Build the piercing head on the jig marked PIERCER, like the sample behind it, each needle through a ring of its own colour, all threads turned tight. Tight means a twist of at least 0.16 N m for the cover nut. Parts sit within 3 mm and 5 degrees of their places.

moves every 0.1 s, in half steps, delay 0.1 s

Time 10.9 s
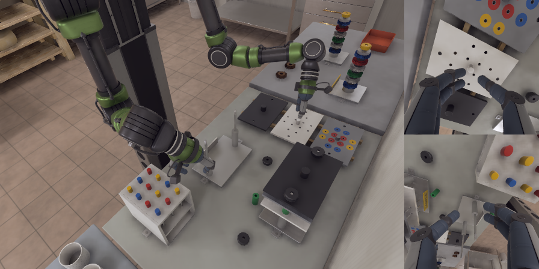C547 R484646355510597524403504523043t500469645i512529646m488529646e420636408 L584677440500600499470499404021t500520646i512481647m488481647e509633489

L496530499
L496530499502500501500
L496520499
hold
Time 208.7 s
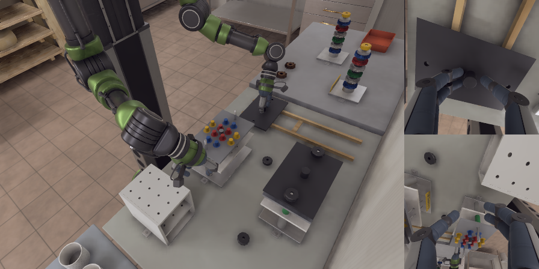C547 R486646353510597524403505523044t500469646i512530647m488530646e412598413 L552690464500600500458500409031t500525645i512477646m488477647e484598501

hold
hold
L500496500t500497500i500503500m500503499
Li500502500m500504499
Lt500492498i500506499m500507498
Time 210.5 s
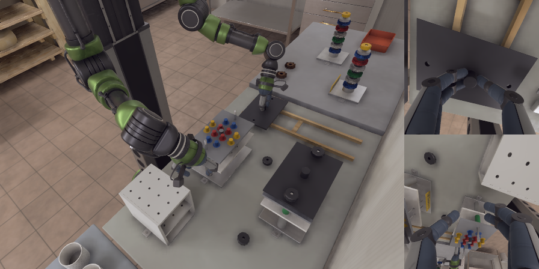C547 R486646353510597524403505523044t500469646i512530647m488530646e412598414 L552685464500600500458500409015t500516644i512485646m488484646e481598502

L485360484501500498500t500488496i500510497m500511496
L476356474t500487495i500511496m500512495
L465360461
L458366448
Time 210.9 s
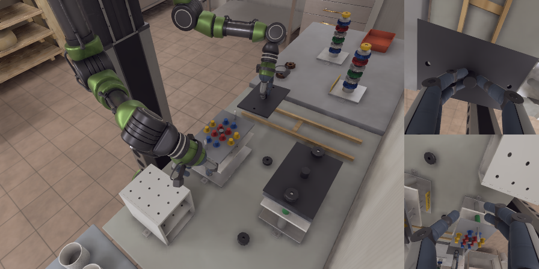C547 R486646353510597524403505523044t500469646i512530647m488530646e412598414 L550664461501600500458500409014t500515644i512485646m488484646e475598504

L448376435
L439386423502502501500
L431400412
L425412405
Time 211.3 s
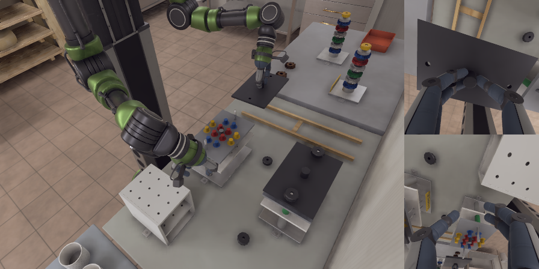C547 R486646353510597524403505523044t500469646i512530647m488530646e412598413 L542645451501600501457501410014t500515644i512485646m488484646e473597506

L419426397500500500500
L416436393500500500500
L414444388500500500500
L412448388500500500500
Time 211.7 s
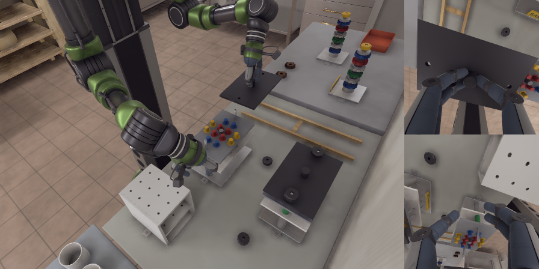C547 R486646353510597524403505523044t500469646i512530647m488530646e412598413 L532635437501600502457502410014t500515644i512485646m488484646e474597507

L411450385500500500500
L410454387
L412466388500502500500
L415488391
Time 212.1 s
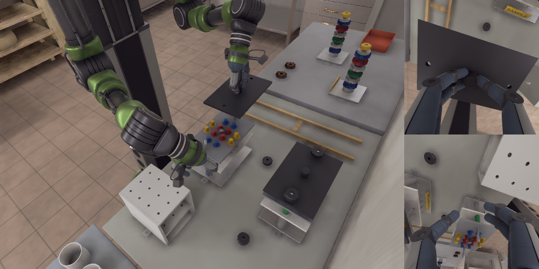C547 R486646353510597524403505523044t500469646i512530647m488530646e412598413 L516627417502600503457504410014t500515644i512485646m488484646e481598500

L428528408500502500500
L443564429500500500500
L464582459
L482580480
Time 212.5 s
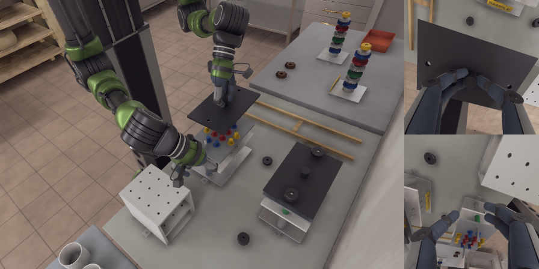C547 R485646353510597524403505523044t500469646i512530647m488530646e412598414 L505631403502600504456505410014t500515644i512485646m488484646e483597494

L493554495
L497530501
L499510502
hold
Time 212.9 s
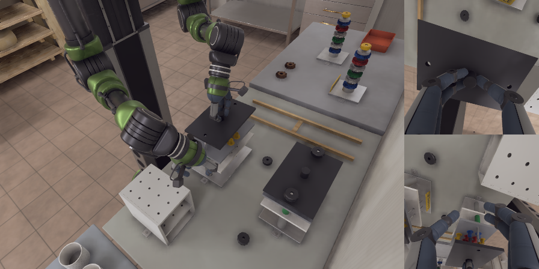C547 R485646353510597524403505523044t500469646i512530647m488530646e412598414 L504640401502600504456504410014t500515644i512485646m488484646e482597495

hold
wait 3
L500498504
hold
hold
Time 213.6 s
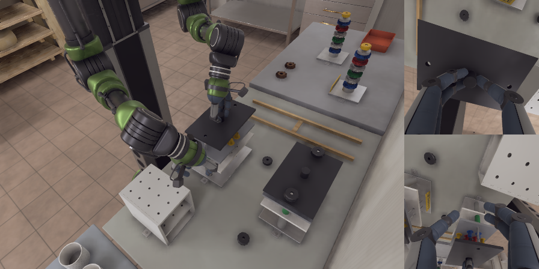C547 R485646353510597524403505523044t500469646i512530647m488530646e412598414 L504640401502600504456504410014t500515644i512485646m488484646e482598495

hold
L497502501500502500500
L498508499497504501500
hold
hold
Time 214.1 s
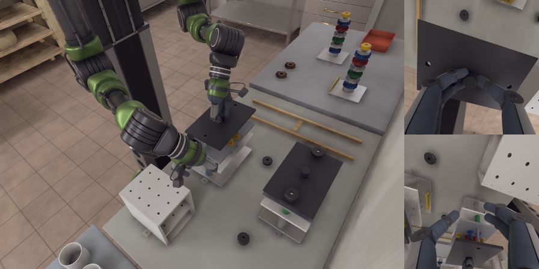C547 R485646353510597524403505523044t500469646i512530647m488530646e412598414 L504641401502600503456504410014t500515644i512485646m488484646e482598495

hold
hold
L497500503
L497502503
L497504503
